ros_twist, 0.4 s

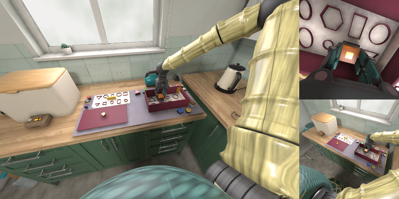R 686 -327 59, 0 0 -100, 14 99 0, 45. Base. Head -20 42. Camera 129 -30 581, 69 -26 -67, -35 -94 0

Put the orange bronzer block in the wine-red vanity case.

twist: {linear: {x: 0.002, y: 0.004, z: -0.021}, angular: {x: 0.00, y: 0.00, z: 0.00}}
gripper: {position: 0.035}
cmd_vel: {linear: {x: 0.000, y: 0.000}, angular: {z: 0.000}}
head: {pan: 0.00, tilt: 0.00}
